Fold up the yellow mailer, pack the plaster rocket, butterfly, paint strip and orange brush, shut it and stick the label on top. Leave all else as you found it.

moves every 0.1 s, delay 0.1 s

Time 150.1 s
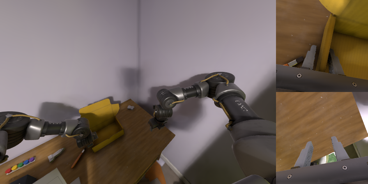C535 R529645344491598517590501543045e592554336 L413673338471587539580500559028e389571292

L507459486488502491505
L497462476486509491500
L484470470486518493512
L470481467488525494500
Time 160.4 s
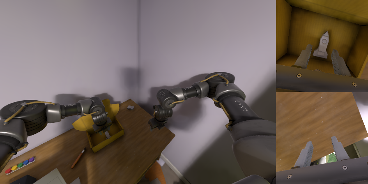C535 R529645344491598517590501543045e592554336 L440657347491598517579497561047e404565300

L460478470504485497500e455481479
Re496502501 L455486468504483497503e456481475
L453490467504483497500e457486471
L454491467504483496503
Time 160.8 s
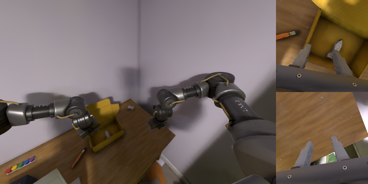C535 R529645344491598517590501543045e592554336 L424649335491597521564490576053e386556291

L453491467504483496500
L457491470503484497500
L472495480502489499500
L490498491
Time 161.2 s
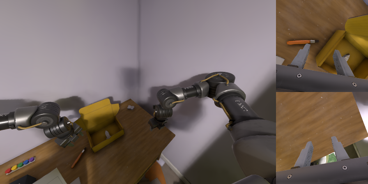C535 R529644344491598517590501543045e592553336 L405644323491597524545483588056e368554275

hold
hold
hold
hold
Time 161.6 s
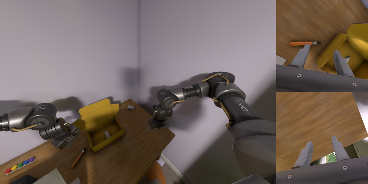C535 R529645344491598517590501543045e592553336 L404644322490597524543483588056e365553272

B500500501
B502500509
B507500525
R500501499 L500501499 B512500543
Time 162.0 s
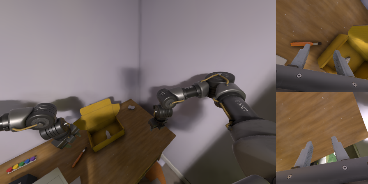C535 R529644344491598517590501543045e593554335 L404644323490597524544483588056e366553274

B516501559
R496501500 L496503499 B518501569
B519501573
R498500498 L499500497 B518501569
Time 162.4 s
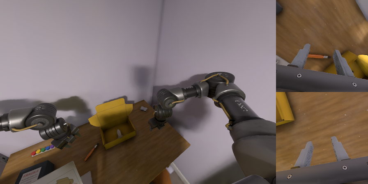C535 R529645345491598517590501543045e595553333 L404644323490597524543483588056e367553275

B516501561
R502503503 B514501551
L502502505 B511501536
R501501501 B506500517
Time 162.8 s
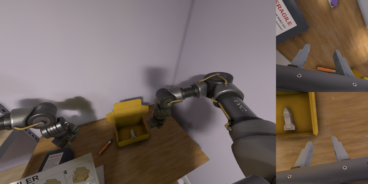C535 R528645347491598517590501543045e592554337 L403644325490597524543483588056e365554277

R502498497 L502498497
R504498495 L504497496
hold
hold
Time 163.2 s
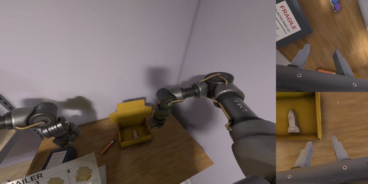C534 R528645347491598517590501543045e590554340 L403644326490597524544483588056e364554277

hold
hold
hold
hold
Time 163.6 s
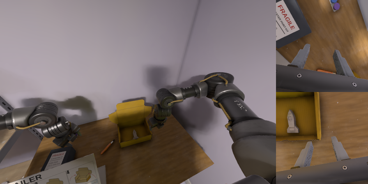C535 R529645347491598517590501543045e591554339 L404644326490597524543483588056e366554276

hold
hold
R509502518500496499505 L480504512500489500500
R518504537501492499510 L461507524500479500500
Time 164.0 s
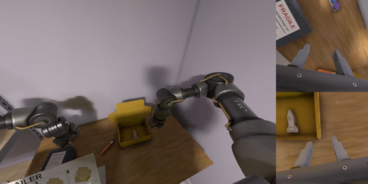C535 R529645347491598517590501544045e590554339 L403644326490597524543483589056e365554276

R524505547501491499500 L451509531500473500500
R524505548501491499508 L451509532500473500500
R524504547501490499500 L451509531500472500500
R523504546502490499505 L452510529501473500500
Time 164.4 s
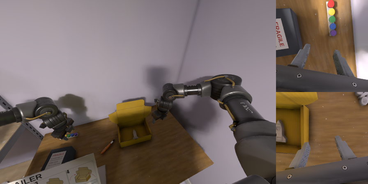C535 R538647366491598517584499554061e597555337 L384648338482597518508483598056e366557277

R523504546502490499500 L460519524501477501500
R523505546501490499505e493501503 L471525518501484501500
R524504547501490498500e487499506 L485520509500492501500
R524504548502490498505 L494508503
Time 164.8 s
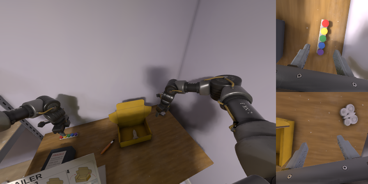C535 R547648386490598516575497566071e598556337 L369655348478597512480483597056e372562284

R523503546502491499500
R522506543502491499500
R518514536502492499500
R511523524501495499500
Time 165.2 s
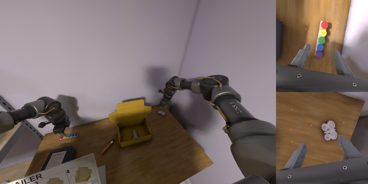C535 R556651405489598517566494575076e590558340 L368656348477597512480483596056e373564285

R506519511501498499500 L500501499500499500500
R502508503501499499503 L500500499
hold
hold
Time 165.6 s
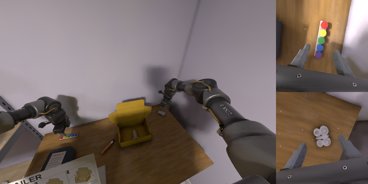C535 R559657409490598517563493577079e583563341 L368657348477597512479483596056e374564284

hold
hold
hold
hold
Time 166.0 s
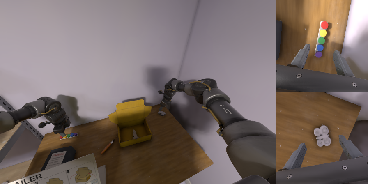C535 R559657409490598517563493577079e582563341 L368657348477597512479483596056e374564285

hold
L501499499
R500499498
hold
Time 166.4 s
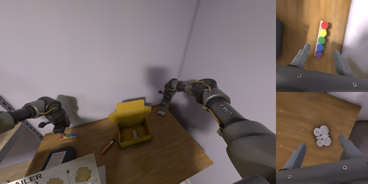C535 R559657409490598517563493577079e582563341 L368656348477597512479483596056e373564285

hold
hold
R502517499
R503534499500499500496
R503542498
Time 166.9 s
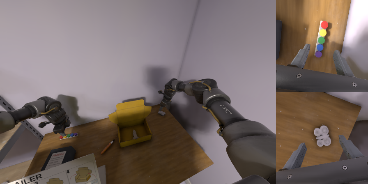C535 R559658410490598517563493577079e582565342 L369656348477597512479483596056e374564285

R501536500
R501527500501500500496
R501517499
R501508499500500500496
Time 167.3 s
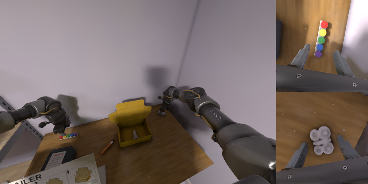C535 R560673409490598517562493578071e576576340 L369656348477597512479483596056e374564285

hold
R500500499500500500496
hold
R500499498501500501496
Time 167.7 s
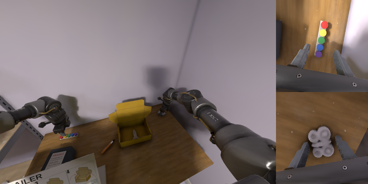C535 R560676410490598517562493578063e573579341 L369656348477597512479483596056e374564285

hold
R501499498500500500496
hold
R500500498500500500496
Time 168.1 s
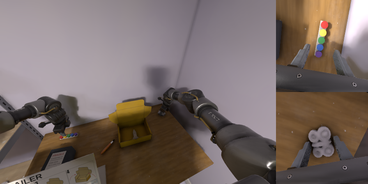C535 R560676410489598517562493578055e574579341 L368656348477597512479483596056e373564285

hold
R501500498500500500496
hold
R500500498500500500496
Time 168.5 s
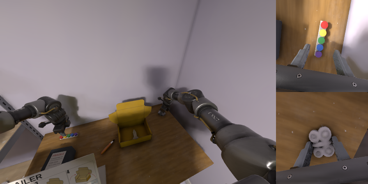C535 R560676410489598517562493578047e574579340 L369656348477597512479483596056e374564285

hold
R500499499500500500496
hold
R500500498500500500505
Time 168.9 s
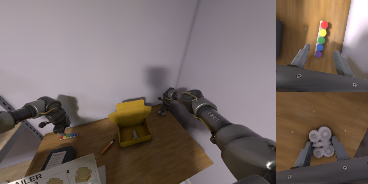C535 R560676410489598517562494578046e574579341 L369656348477597512479483596056e374564285

hold
R500495497
R500488497
R500477498
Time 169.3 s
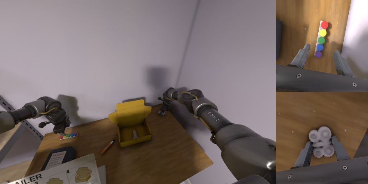C535 R560675410489598517562494578046e574578341 L369656348477597512479483596056e374564285

R499468496
R498460496
R498456495
R499464496500500500500
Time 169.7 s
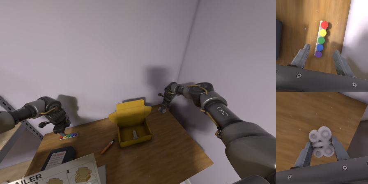C535 R559662409489598517562493578046e581568341 L368656348477597512479483596056e374564285

R500481497
hold
hold
hold
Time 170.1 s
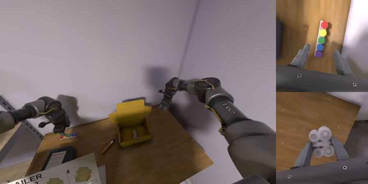C535 R559654408489598517562493578046e585562341 L369656348477597512479483596056e374564285

hold
hold
R496495478500507500500
R492491457499514501500
